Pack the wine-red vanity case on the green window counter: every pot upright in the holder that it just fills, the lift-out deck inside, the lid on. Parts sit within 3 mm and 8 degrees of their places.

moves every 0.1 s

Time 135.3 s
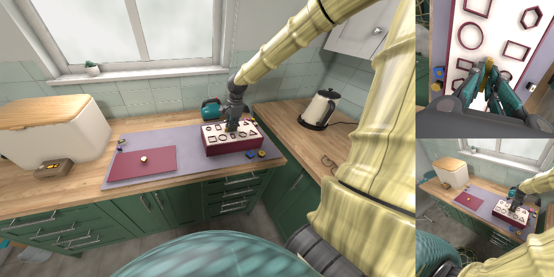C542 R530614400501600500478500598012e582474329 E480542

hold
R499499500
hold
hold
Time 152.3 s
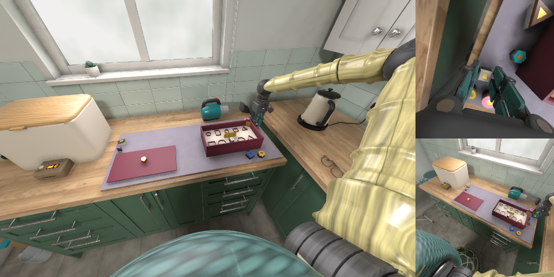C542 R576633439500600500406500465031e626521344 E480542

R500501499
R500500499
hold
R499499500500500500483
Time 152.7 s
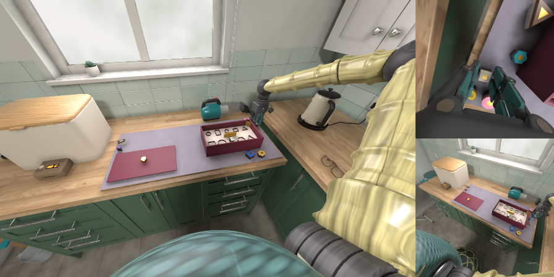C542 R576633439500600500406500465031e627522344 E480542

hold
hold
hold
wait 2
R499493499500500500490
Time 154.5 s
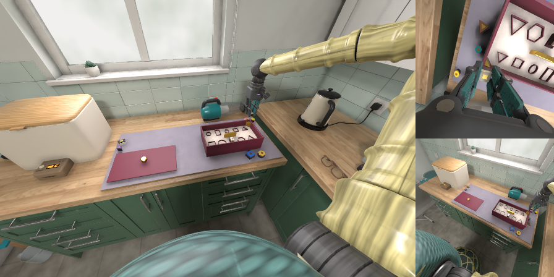C542 R558606427501600501404501471021e623505335 E480542

R458500472500504500500e485485500
R464501476500504500500
R472503481
R481507487499502501500
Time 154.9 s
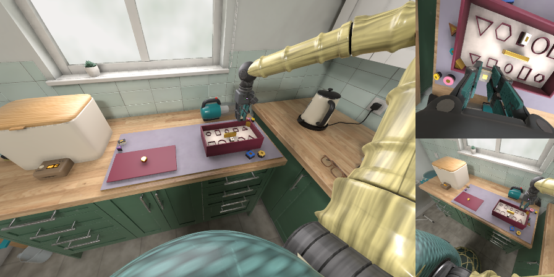C542 R543606416501600501403501476021e617499335 E480542

R489509492
R495508496
R498505498
R499503499
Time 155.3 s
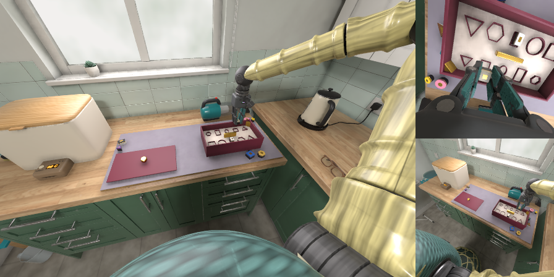C542 R539610414500600500403500478021e615499336 E480542

hold
hold
hold
hold
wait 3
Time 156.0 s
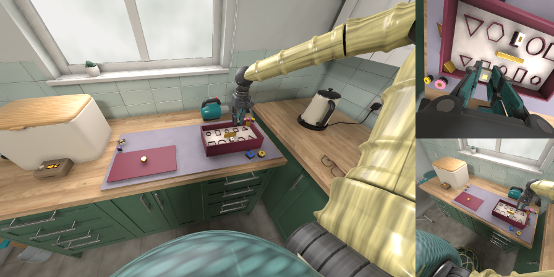C542 R540610414500600500403500478021e615499337 E480542

R499508500
R499517500e500507507
R499522500e500509509
R500521501e499507507
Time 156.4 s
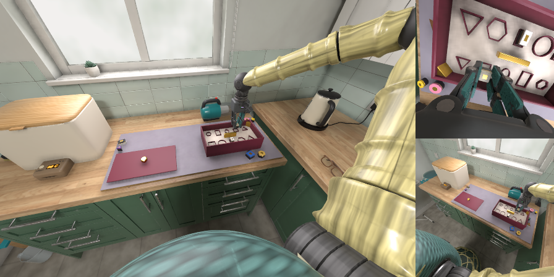C542 R539618414500600500403500478021e614501339 E480542

R500516500e498505505
R499510499e499503503
R499506499
R500504499
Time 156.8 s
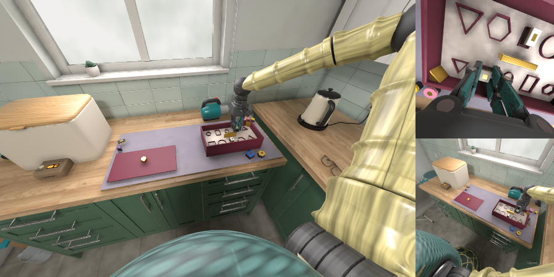C542 R539622414500600500403500477021e613503341 E480542

R500502500
hold
hold
hold
R499500499500500500510
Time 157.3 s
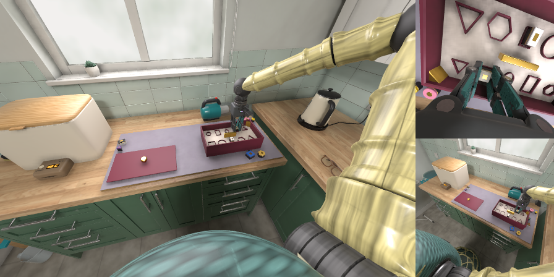C542 R539623414500600500403500478021e613503342 E480542

R499500499500500500508
hold
R500499500
hold
hold
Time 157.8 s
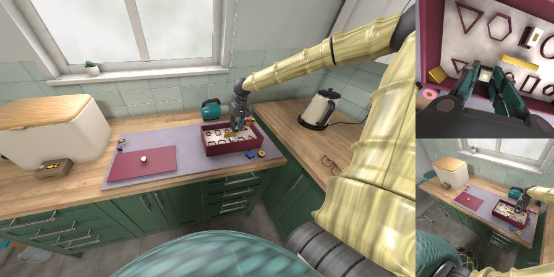C542 R539623414500600500403500478029e613503342 E480542

hold
R499492500
R499484500
R500476500501498500500e506495491
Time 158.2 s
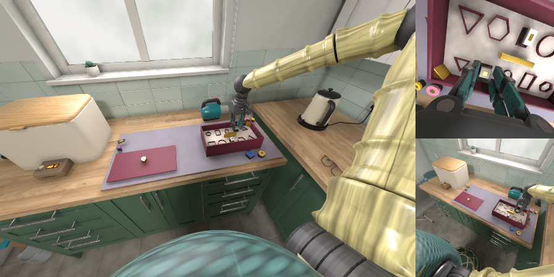C542 R539618414500600500403500477029e613502340 E480542

R502472502500494500500e509497490
R507476510500489500500e509502495
R512483519500485500516e510508500
R515491524500483500500e509513504
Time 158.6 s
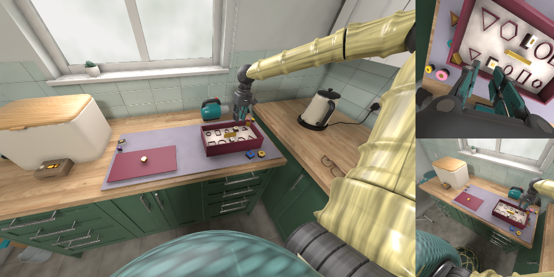C542 R543609420500600500408500460036e618503338 E480542

R517496524500482500500e507515506
R516499523500482500500e506515507
R515499523500482500500e505514508
R515500522500482499500e504513507
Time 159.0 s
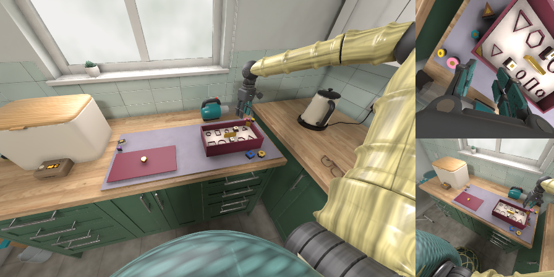C542 R549608429500600500421499439045e620509341 E480542

R515500522501481499500
R515500522501481500500
R515499522501482500500
R516501523500482500500
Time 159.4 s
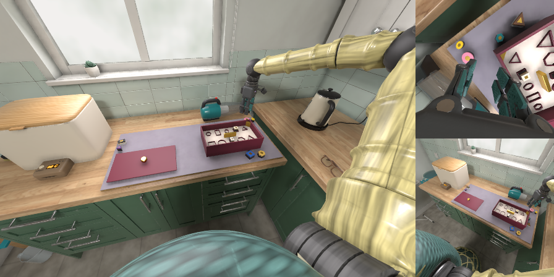C542 R557608440500600500444500417045e621515344 E480542

R516502524500482500500
R515507523501482500500e500516510
R514513520501484499500e500517510
R509521512501489499500
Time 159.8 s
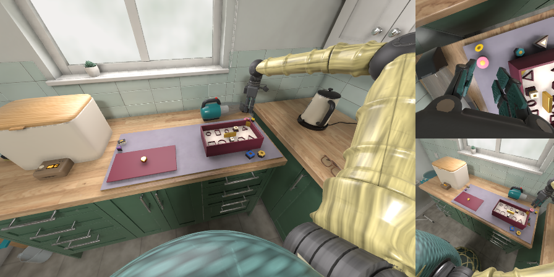C542 R564613450500600500466500406045e621521348 E480542

R503526505501493500500
R500523501
R500516500
R499511499
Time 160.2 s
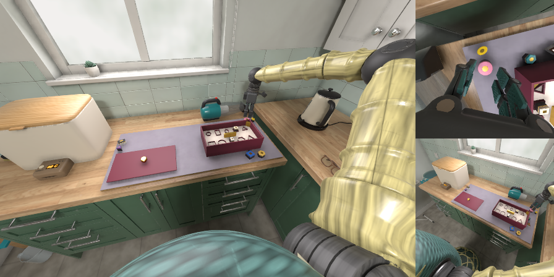C542 R564622451500600500470500405045e620525351 E480542

R499507499
R499503499
hold
hold
hold
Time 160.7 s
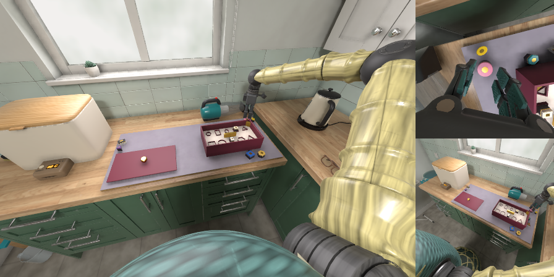C542 R564623451500600500470500405045e620526351 E480542

hold
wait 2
R499506499
R499513499
R499516500
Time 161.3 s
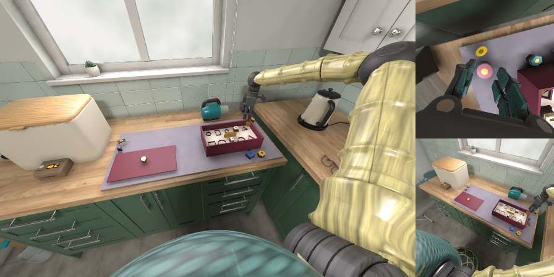C542 R564627450500600500470500405045e620526352 E480542

R499515500e500508504
R499512499
R500508499
R499505499
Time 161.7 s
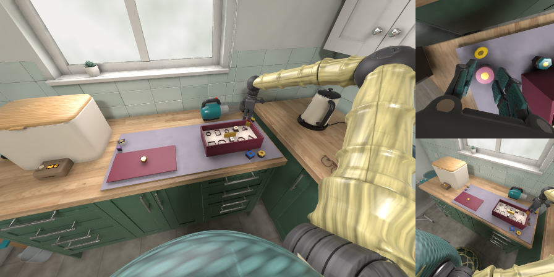C542 R564632450500600500470500405045e619529353 E480542

R499504499
hold
R500500500
R500499500500500500483
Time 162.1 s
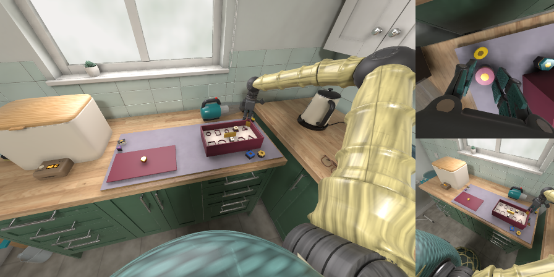C542 R564633450500600500470500405045e619529354 E480542

hold
hold
R499500499
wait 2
R499500500500500500490
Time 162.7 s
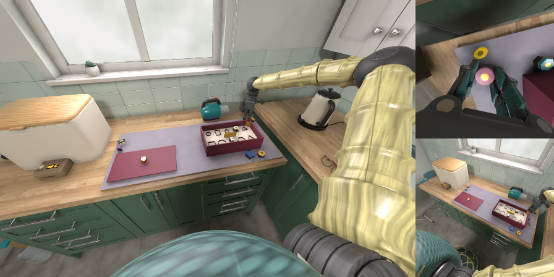C542 R564633450500600500470500405035e619529354 E480542

hold
hold
hold
hold
R500493499
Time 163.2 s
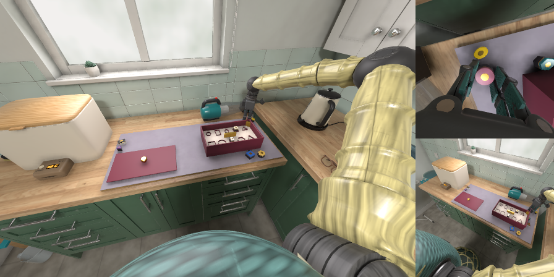C542 R564633450500600500470500405035e619529354 E480542

R500484499
R499472499500501500500
R497464498500504499500e502487492
R494461493500508499500
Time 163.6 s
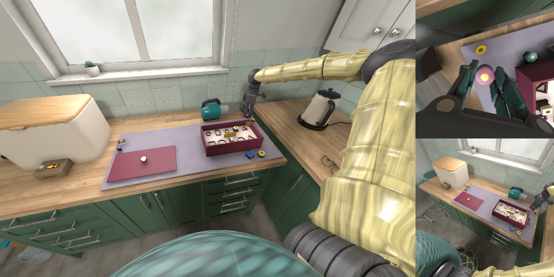C542 R563621450500600501466501406035e620525351 E480542

R490464487500511500500
R484473479499512500500
R478482470499514500500
R473491464500516500500e502484488
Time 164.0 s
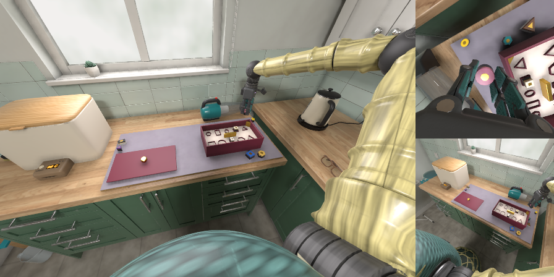C542 R556610439500600501448501415035e621517345 E480542

R470497460499518500500e501485489
R470499460499518500500e497484491
R470499461499518500500e495482491
R471499462499518500500e493482492
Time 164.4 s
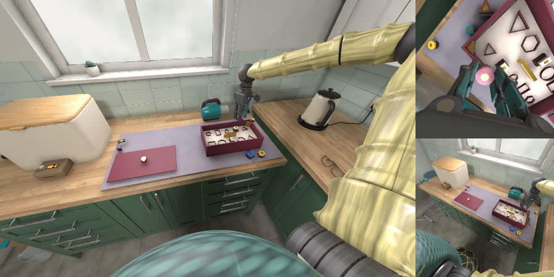C542 R545610424501600501429501429035e620509341 E480542

R471499461500519501500e491481492
R471500460500519501500e489480492
R470499459499518500500e486479492
R468499458499518500500e482478493
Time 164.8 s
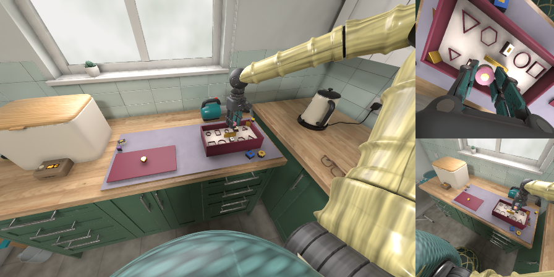C542 R531610405501600501411501455035e615500337 E480542

R468499459499518500500e481477493
R473499463499515500500
R478500469500511501500
R483500478500508501500
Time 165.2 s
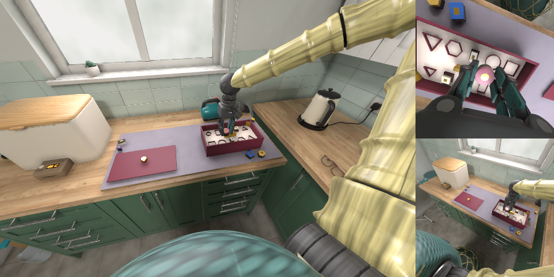C542 R521610391501600501404501473035e607490334 E480542

R488499485499505501500
R492499491499502500500
R496500494500501500500e499500501
R498500497
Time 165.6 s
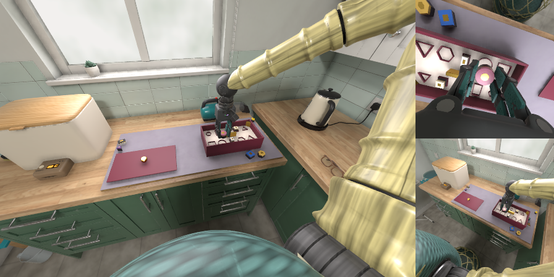C542 R518610386501600500402501478035e604488333 E480542

hold
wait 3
R500500500
hold
hold
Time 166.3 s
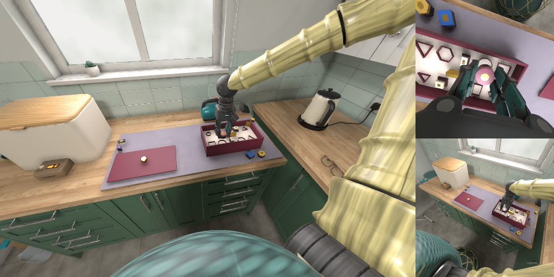C542 R518610386500600500402501478035e604488334 E480542

hold
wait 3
R499508500
R499517500
R500522501
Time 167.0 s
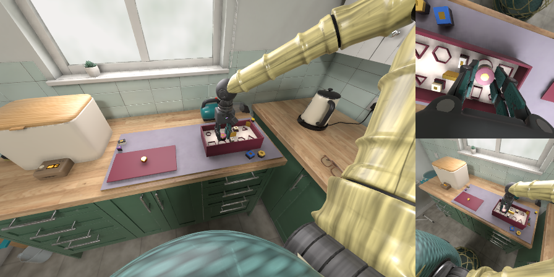C542 R517615387501600500402501478035e603489335 E480542

R500522500e495507511
R500517499
R500512499
R499507499
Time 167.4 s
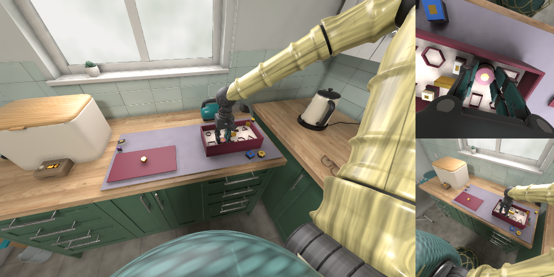C542 R517622387500600500402501478035e600491339 E480542

R499504499
hold
R500500500
hold
hold
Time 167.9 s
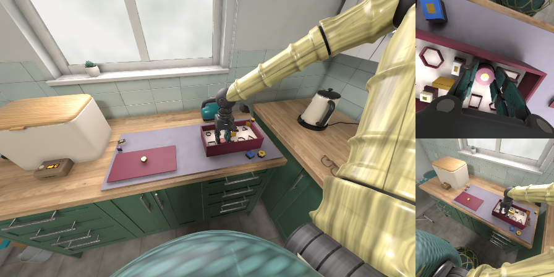C542 R517623387500600500402500478035e600491340 E480542

R500500500500500500510
R500500500500500500509
hold
hold
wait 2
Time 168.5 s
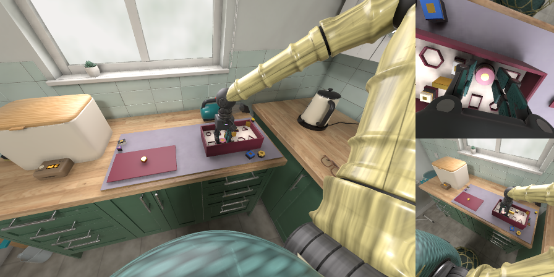C542 R518623387500600500402500478044e600491340 E480542

R499493499
R499485500
R500476500e510496489
R502472502500499500500
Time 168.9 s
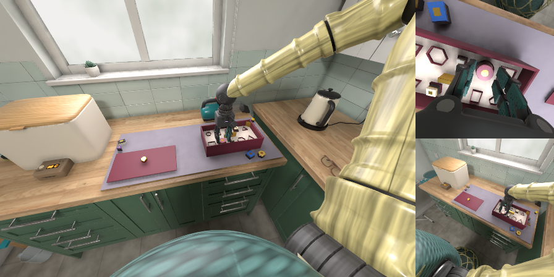C542 R518617387500600501402500478044e602490337 E480542

R509476510
R516482519500498500481
R524490528500497500500e519512499
R531496535500497500500e521517502
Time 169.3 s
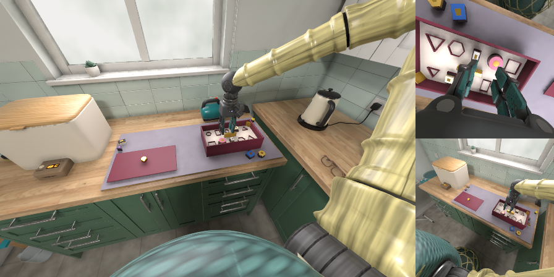C542 R523609392500600501403500475040e610491333 E480542

R535500539500496499500e519519504
R535500540500496499500e516519505
R535500540500496500500e515518505
R535500539500495500500e512517506
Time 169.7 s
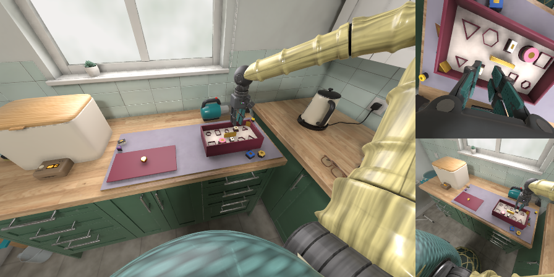C542 R539608412500600500405500469025e618500335 E480542

R536500540501495499500e510517507
R535500541501496499500e507516508
R535501540501496499500e505516509
R535500540501495499500e503515509
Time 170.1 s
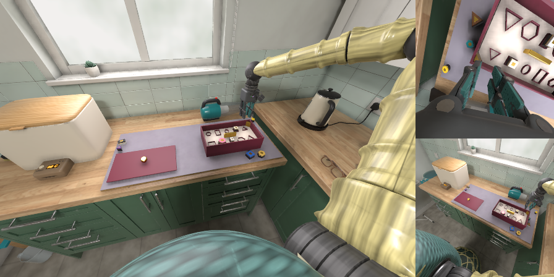C542 R555609429500600500407500463025e621508339 E480542

R535500539501495500500e501515511
R533502538501496500500e500516512
R530508534501497499500e498516513
R524515528501497499500e496516514
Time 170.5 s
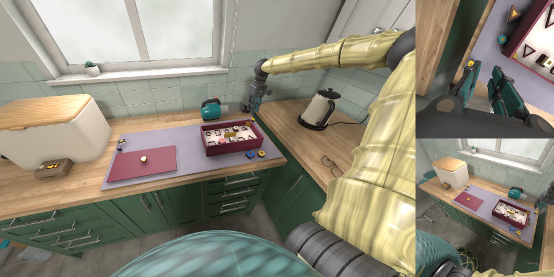C542 R569610446500600500410499457025e622515344 E480542

R517522520501497499500e497516513
R511526513
R505523506501499500500
R501516502
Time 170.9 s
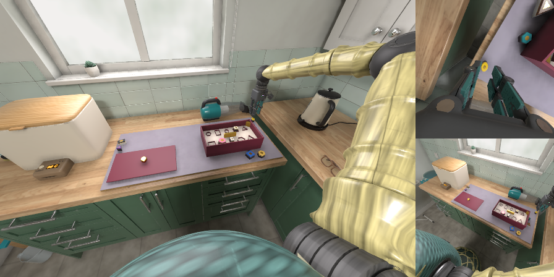C542 R575620452500600500411500454025e620521348 E480542

R500510500501499500500
R499506500
hold
hold
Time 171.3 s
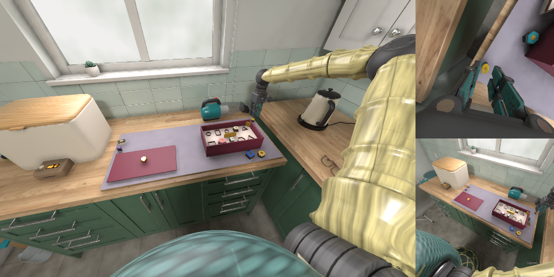C542 R575624453500600500412500453025e620522349 E480542

hold
hold
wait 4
R499506499500498500500
R499513499500496500500
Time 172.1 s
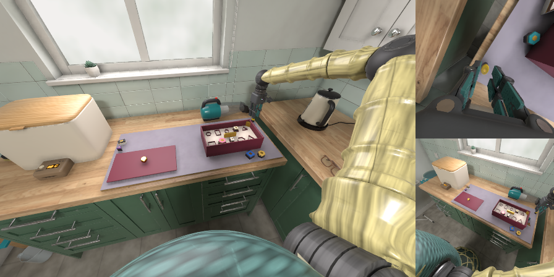C542 R575624453500600500412500452025e620523350 E480542

R500517500
R500515500500498499500
R499512499
R499508499
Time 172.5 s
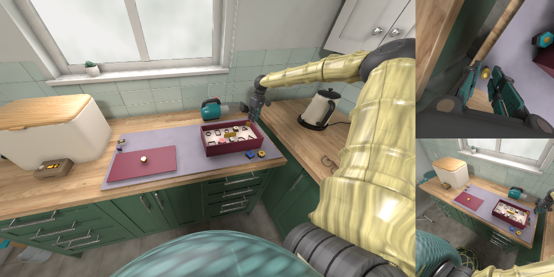C542 R575632452501600500414501449025e619525351 E480542

R499506499e503506501
R500504500e503505500
hold
hold
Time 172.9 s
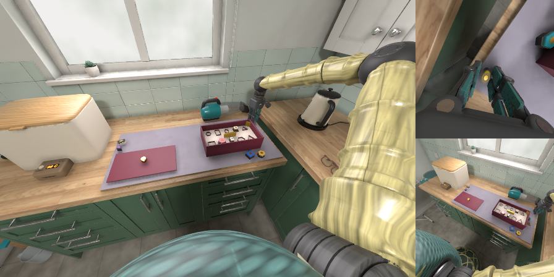C542 R575634452501600500414501449025e620526352 E480542

R498498499500500500484
hold
hold
hold
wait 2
